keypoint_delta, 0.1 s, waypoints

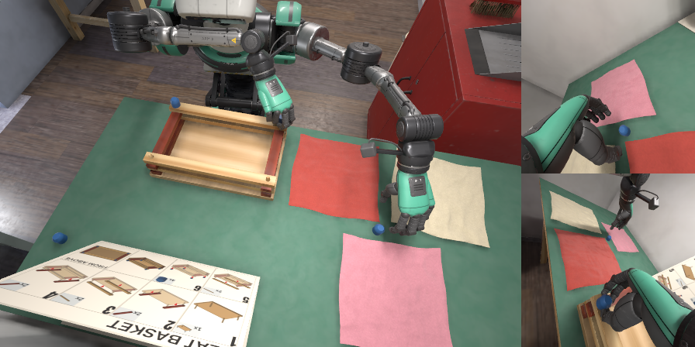R 61 610 507, 4 100 -1, 52 -3 -85, 16, tips 11 30 123, 25 65 125, 5 58 123, -10 43 56, -22 42 51. L 315 616 228, 0 100 0, -16 0 99, 60, tips 15 -9 124, 21 -84 126, 4 -84 125, -13 -85 122, -28 -87 109. Base. Camera 1511, 1 88 48, 100 -1 0

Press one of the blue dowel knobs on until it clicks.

R504500500495499505500500498t504500501i499501501m502505503r500497510l501497509 L500499500500501501500501501t500500500i500501500m500500500r500500500l500500500 B500500499
